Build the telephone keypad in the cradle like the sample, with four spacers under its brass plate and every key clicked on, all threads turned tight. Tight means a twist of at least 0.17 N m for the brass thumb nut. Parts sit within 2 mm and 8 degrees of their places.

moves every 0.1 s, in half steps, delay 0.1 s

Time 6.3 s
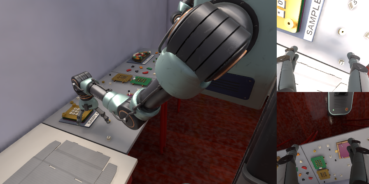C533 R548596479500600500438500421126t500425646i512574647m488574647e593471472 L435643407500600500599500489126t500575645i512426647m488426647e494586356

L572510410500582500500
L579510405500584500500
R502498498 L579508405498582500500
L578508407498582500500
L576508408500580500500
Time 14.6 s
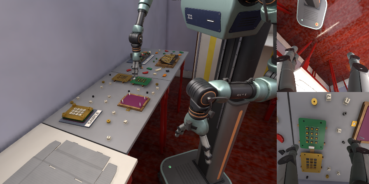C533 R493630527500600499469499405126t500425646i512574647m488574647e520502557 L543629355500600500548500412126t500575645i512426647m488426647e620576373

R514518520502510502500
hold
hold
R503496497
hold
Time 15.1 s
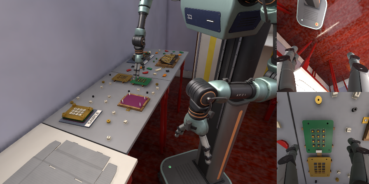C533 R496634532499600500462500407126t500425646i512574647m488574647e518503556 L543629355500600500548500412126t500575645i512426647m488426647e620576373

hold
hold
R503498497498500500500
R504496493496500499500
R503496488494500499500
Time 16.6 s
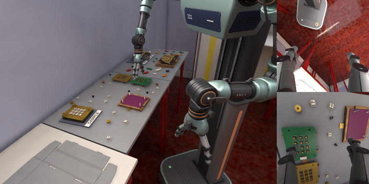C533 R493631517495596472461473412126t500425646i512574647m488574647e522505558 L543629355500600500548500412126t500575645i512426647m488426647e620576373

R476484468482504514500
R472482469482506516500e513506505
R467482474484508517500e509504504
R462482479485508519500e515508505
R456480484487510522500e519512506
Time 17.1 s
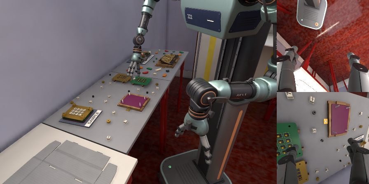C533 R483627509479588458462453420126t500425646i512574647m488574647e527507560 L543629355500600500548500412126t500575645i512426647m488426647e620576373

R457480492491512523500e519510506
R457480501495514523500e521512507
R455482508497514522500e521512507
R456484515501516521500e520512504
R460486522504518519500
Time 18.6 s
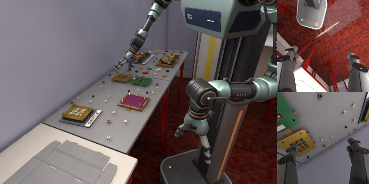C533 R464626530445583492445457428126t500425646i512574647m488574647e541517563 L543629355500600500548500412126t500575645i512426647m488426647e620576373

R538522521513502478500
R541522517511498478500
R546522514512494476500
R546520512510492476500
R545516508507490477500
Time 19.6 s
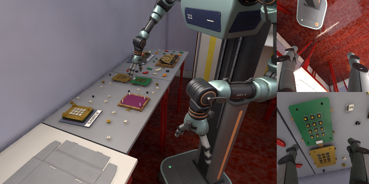C533 R488637538483599503446494416126t500425646i512574647m488574647e546522562 L543629355500600500548500412126t500575645i512426647m488426647e620576373

R533504497499490485500
R530502496499490485500
R526502496499490487500
R519502496498492491500
R515500495497494493500
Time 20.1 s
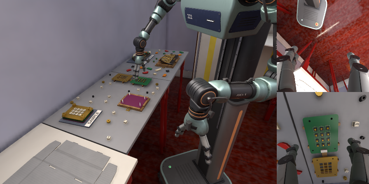C533 R496639537496600501454499411126t500425646i512574647m488574647e547523562 L543629355500600500548500412126t500575645i512426647m488426647e620576373

R511498496499496494500
R509498498
hold
hold
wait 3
R503496497
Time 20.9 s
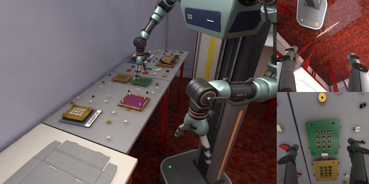C533 R498639537500600500456500410126t500425646i512574647m488574647e547523562 L543629355500600500548500412126t500575645i512426647m488426647e620576373

hold
hold
hold
R502504498
R502510498
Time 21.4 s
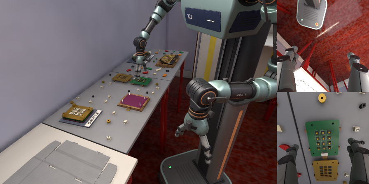C533 R498639536500600500456500410126t500425646i512574647m488574647e547523562 L543629355500600500548500412126t500575645i512426647m488426647e620576373

R500512498
R502510498
R502504498
hold
hold
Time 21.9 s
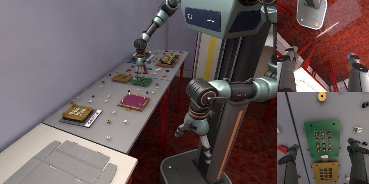C533 R498641536500600500456500410126t500425646i512574647m488574647e552529561 L543629355500600500548500412126t500575645i512426647m488426647e620576373

hold
hold
R500506500
R496514499500498500500
R494522499
R494526499500498500500
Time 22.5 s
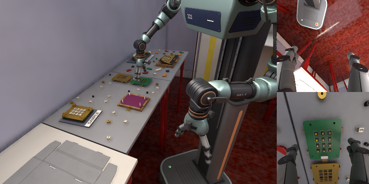C533 R497644537500600500457500410126t500425646i512574647m488574647e554533559 L543629355500600500548500412126t500575645i512426647m488426647e620576373

R496530499
R498530500
R500524500
R502518498
hold
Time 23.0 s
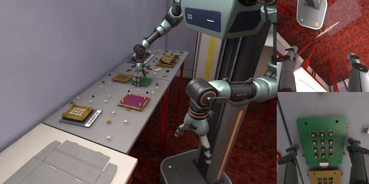C533 R497652537500600500457500410126t500425646i512574647m488574647e559546552 L543629355500600500548500412126t500575645i512426647m488426647e620576373

hold
hold
Rt500508500i500492500m500492500
Rt500512500i500488500m500488500
Rt500511500i500489500m500489500
Rt500509499i500490499m500490499
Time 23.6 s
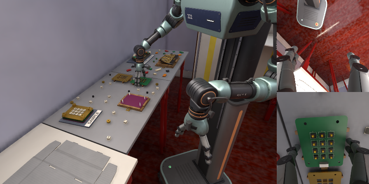C533 R497652537500600500457500410118t500432646i512567647m488567647e559547551 L543629355500600500548500412126t500575645i512426647m488426647e620576373

Rt500501501i500500501m500500501
R500498498t500505503i500497502m500496502
Rt500511504i500493502m500493502
Rt500512503i500490502m500490502
Rt500514502i500488501m500488501
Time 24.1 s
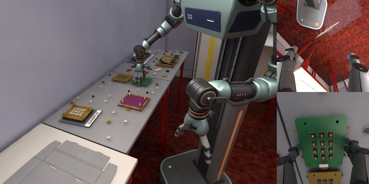C533 R496652537500600500457500410112t500434647i512564647m488564647e559547551 L543629355500600500548500412126t500575645i512426647m488426647e620576373

hold
hold
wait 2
R502490500
R500478498
R500462492
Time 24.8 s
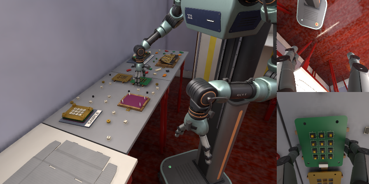C533 R497652537500600500457500410111t500434646i512562647m488562647e559546552 L543629355500600500548500412126t500575645i512426647m488426647e620576373

R500452482
R499452457
R495458429
R494474406
R492486392500502500500
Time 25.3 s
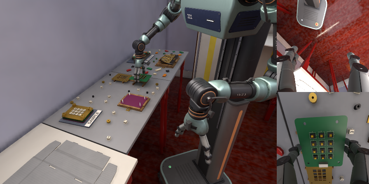C533 R495640526500600500457500410111t500434646i512562647m488562647e557543554 L543629355500600500548500412126t500575645i512426647m488426647e620576373

R489492383
R491496385
R491498387
R491498395500502500500
R493500412
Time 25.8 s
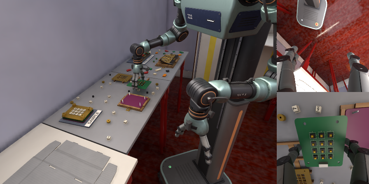C533 R493639498500600500456500410111t500434646i512562647m488562647e564568530 L543629355500600500548500412126t500575645i512426647m488426647e620576373

R496504434
R499508459
R499512477
R501510494
R502506500
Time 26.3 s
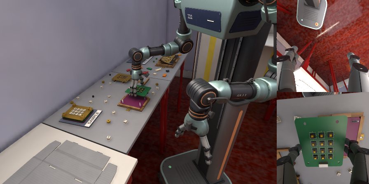C533 R492642481500600500456501410111t500434646i512562647m488562647e566578508 L543629354500600500548500412126t500575645i512426647m488426647e620576373

hold
R502500500
hold
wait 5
R502500500
hold
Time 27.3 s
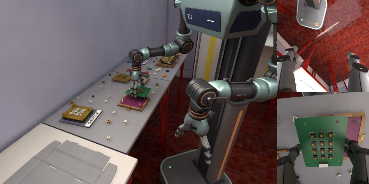C533 R492642482500600500456500410111t500434646i512562647m488562647e566578508 L543629355500600500548500412126t500575645i512426647m488426647e620576373

hold
hold
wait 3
R496498491
R490498479
R483500467
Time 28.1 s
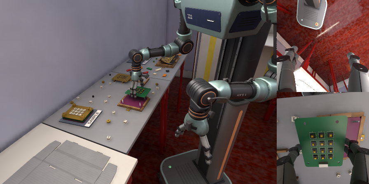C533 R491643480500600500456500410111t500434646i512562647m488562647e565579505 L543629355500600500548500412126t500575645i512426647m488426647e620576373

R477502458
R477502456500498500500
R479502458
R486504470
R493506484
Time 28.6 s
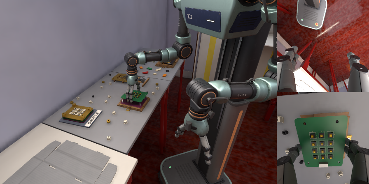C533 R485644469501600500457501410111t500434646i512562647m488562647e560582492 L543629354500600500548500412126t500575645i512426647m488426647e620576373

R499510496
R500512500500500502500
R502514500
R502514500
R502510500
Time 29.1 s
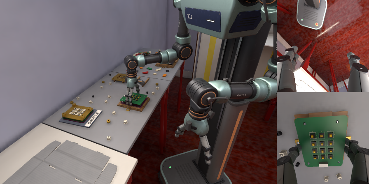C533 R484647468500600500457500410111t500434646i512562647m488562647e560582490 L543629355500600500548500412126t500575645i512426647m488426647e620576373

R500506500
hold
R502500502
hold
hold
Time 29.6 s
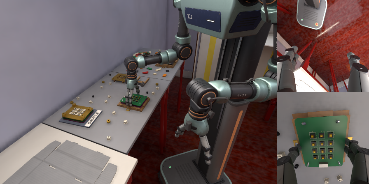C533 R484649468500600500457500410111t500434646i512562647m488562647e560582490 L543629354500600500548500412126t500575645i512426647m488426647e620576373

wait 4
R502498500500498500500t500507501i500495501m500495501
Rt500499500i500500501m500500501
Rt500499500i500502500m500502500
R502498500500502500500t500497500i500503500m500503500
Rt500497500i500503500m500503500
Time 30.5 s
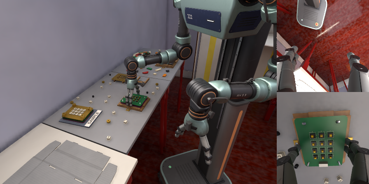C533 R484649468500600500457500410115t500432646i512564647m488564647e560582490 L543629355500600500548500412126t500575645i512426647m488426647e620576373

Rt500494500i500507500m500507500
R500492500t500496500
R500484500i500505500m500505500
R502474500
R502466500
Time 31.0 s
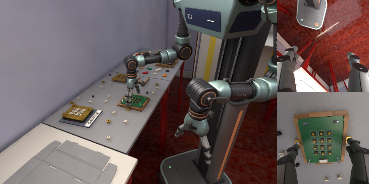C533 R484646468500600500457500410126t500427646i512572647m488572647e560582491 L543629355500600500548500412126t500575645i512426647m488426647e620576373

R502466500
R502470500
R502480500
R502490500
hold
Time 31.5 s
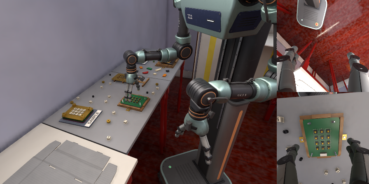C533 R484640468500600500457500410126t500427646i512572647m488572647e560582491 L543629355500600500548500412126t500575645i512426647m488426647e620576373

hold
hold
hold
R500498500
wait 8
Rt500499500i500501500m500501500
Rt500498500
Ri500501500m500501500
Ri500501500
hold
hold
hold
R498502516500506500500t500509500i500491500m500492500
R492504537500516500500t500512500i500488500m500488500
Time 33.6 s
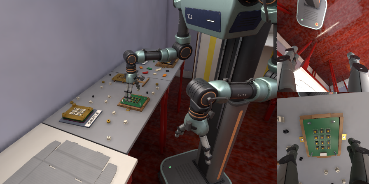C533 R484639468500600500457500410126t500425646i512574647m488574647e560582491 L543629355500600500548500412126t500575645i512426647m488426647e620576373

R483508566500528500500
R477512591500538500500t500509499i500490499m500490499
R475514601498542500500t500507499i500489499m500489499
R475514601498542500500t500506500i500489500m500489500
R479516585500536500500t500506500i500488500m500488500
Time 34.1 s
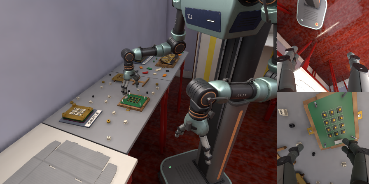C533 R479642487500600500433500426101t500440646i512557647m488557647e554578512 L543629355500600500548500412126t500575645i512426647m488426647e620576373

R484518564502528502500t500507500i500487497m500487496
R491518541502520502500t500508500i500488494m500488493
R497516522500510500500t500508500i500487488m500487487
R500512508500504500500t500508498i500488486m500488487
R500508500t500509496i500489490m500489491
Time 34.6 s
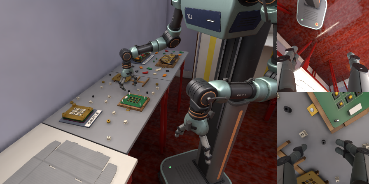C533 R475648503500600500418500443072t500450646i512538641m488538640e550572523 L543629355500600500548500412126t500575645i512426647m488426647e620576373

Rt500509492i500497495m500497496
Rt500510488i500498498m500498498
Rt500512487i500497499m500497499
Rt500510491
Rt500505498i500499500m500499500
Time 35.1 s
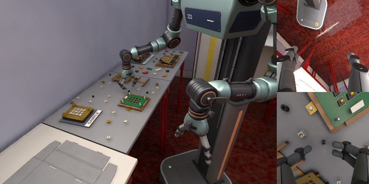C533 R475649503500600500417500444044t500467632i512528630m488528630e550573523 L543629355500600500548500412126t500575645i512426647m488426647e620576373

Rt500498504i500497499m500497499
Rt500498500i500499500m500499500
Rt500501498
Rm500501501
hold
R502498500t500503499
Rt500502500
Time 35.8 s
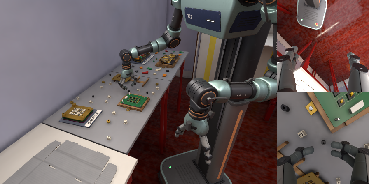C533 R475649503500600500417500444037t500472629i512526630m488527631e550573523 L543629355500600500548500412126t500575645i512426647m488426647e620576373

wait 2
R502504498t500505500i500495500m500495500
R500510498
R500518498m500495500
R500524498500498500500t500503500i500495500m500495500
R500524498i500495500m500495500
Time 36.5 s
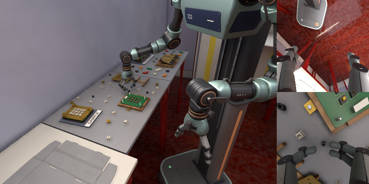C533 R474652503500600500417500444028t500477629i512522630m488522631e549573521 L543629355500600500548500412126t500575645i512426647m488426647e620576373

R502524500t500502500m500495500
R502518500t500503500i500495500m500495500
R502512500t500504500i500495501m500495500
Rt500504500m500495500
Rt500504500i500495500m500495500
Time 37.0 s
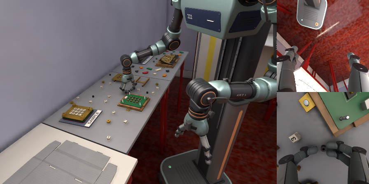C533 R474658503500600500418500443017t500481630i512515631m488515631e549575518 L543629355500600500548500412126t500575645i512426647m488426647e620576373

R500498498t500504500i500495500m500495500
Rt500504500i500494500m500495500
Rt500504500i500495500m500495500
Rt500505500i500495500m500495500
Rt500500499i500499499m500499499
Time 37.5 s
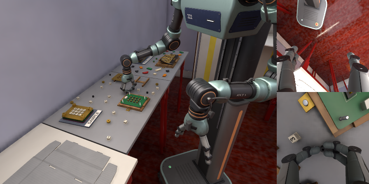C533 R474658503500600500418500443006t500486630i512508631m488508631e548575518 L543629355500600500548500412126t500575645i512426647m488426647e620576373

Rt500502498i500498498m500499498
Rt500502497i500498498m500498498
hold
Rt500503499i500497499m500497499
hold
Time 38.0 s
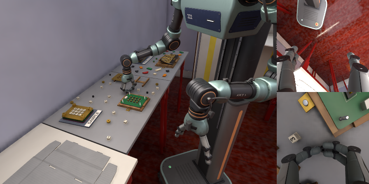C533 R474658503500600500418500443004t500487629i512507630m488508630e548575518 L543629355500600500548500412126t500575645i512426647m488426647e620576373

hold
R502488500i500499500
R502474498
R505456495
R512446490500496500500t500501500
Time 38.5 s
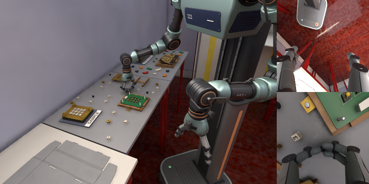C533 R474654503500600500418500443003t500487629i512506630m488508631e549574519 L543629355500600500548500412126t500575645i512426647m488426647e620576373

R529446472500484500500
R547454447500474500500
R564470424500466500500t500502499
R576484410500460500500m500497498
R578492407500458500500t500503499
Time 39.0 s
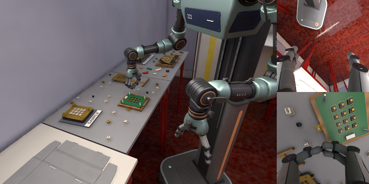C533 R488643487500600500435500424003t500487629i512506630m488507631e563577514 L543629355500600500548500412126t500575645i512426647m488426647e620576373

R572494416500462500500t500502499
R558500433500470498500
R539504453500478498500
R522512474500486500500
R510516490
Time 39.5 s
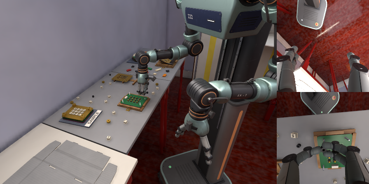C533 R502643471500600500457500410002t500487629i512506630m488507630e577579494 L543629354500600500548500412126t500575645i512426647m488426647e620576373

R503514497
R500510500m500496498
hold
Rt500502499i500498499m500497499
Rt500501499i500499499m500498499
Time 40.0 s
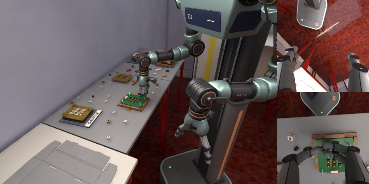C533 R502646470500600500457500410002t500488629i512506630m488507631e578579493 L543629355500600500548500412126t500575645i512426647m488426647e620576373

hold
hold
R502502500
R502504500
R502508500
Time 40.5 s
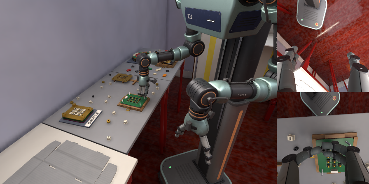C533 R502646470500600500457500410002t500487629i512505630m488508631e578579493 L543629355500600500548500412126t500575645i512426647m488426647e620576373

R502510500
R502516500
R502520500
R502520500i500501501m500497498
R500516500
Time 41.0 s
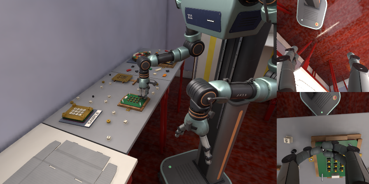C533 R502650470500600500457500410002t500487629i512505629m488508631e577579492 L543629355500600500548500412126t500575645i512426647m488426647e620576373

R500508500
hold
hold
R502498500500498500500t500501500
Rm500499500
Rt500499500i500501500m500501500
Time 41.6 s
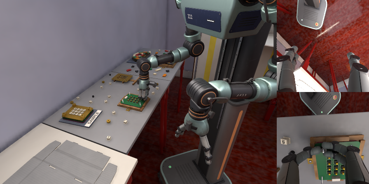C533 R502652470500600500457500409002t500487629i512506630m488507631e577579492 L543629355500600500548500412126t500575645i512426647m488426647e620576373

R500500500500502500500t500498500i500502500m500502500
Rt500496500i500504500m500504500
Rt500495500i500505500m500505499
Rt500488500i500517500m500513499
Rt500489501i500517500m500515499
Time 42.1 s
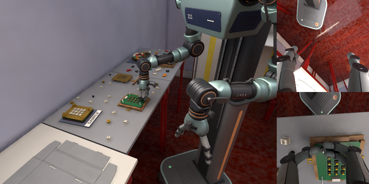C533 R502652470500600500457500410009t500484629i512509630m488511631e577579492 L543629355500600500548500412126t500575645i512426647m488426647e620576373

R502498500t500492501m500512500
R502494500t500497501i500506500
R502484502
R499472506
R495460521500504500500
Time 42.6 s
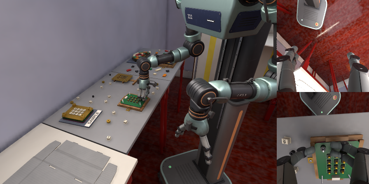C533 R502650471500600500457500410035t500473630i512525630m488525630e577579493 L543629355500600500548500412126t500575645i512426647m488426647e620576373

R488456542500512500500
R478464569500518500500t500500499
R471478592500524500500
R469494602498526500500
R470506598498524500500
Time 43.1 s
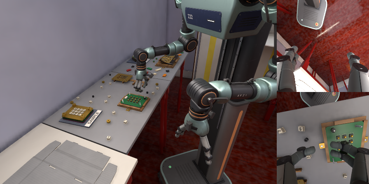C533 R498641485500600500445500416034t500474629i512525630m488525630e571575514 L543629354500600500548500412126t500575645i512426647m488426647e620576373

R475516583500522500500
R480520563500518500500
R487520538502510500500
R496518518502504500500
R501514506
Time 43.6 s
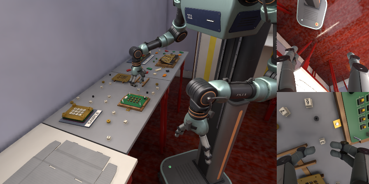C533 R491646505500600500431500427035t500473629i512525630m488525630e562566533 L543629355500600500548500412126t500575645i512426647m488426647e620576373

R502508502
hold
hold
hold
hold
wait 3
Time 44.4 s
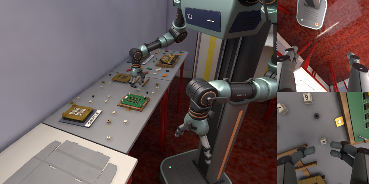C533 R491648506500600500431500428035t500473629i512525630m488525630e562567532 L543629355500600500548500412126t500575645i512426647m488426647e620576373

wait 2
R500506500t500505500i500496500m500495500
R498514500
R497522497i500496500
R497526497t500503500i500496500m500495500
R498522500i500496500m500495500
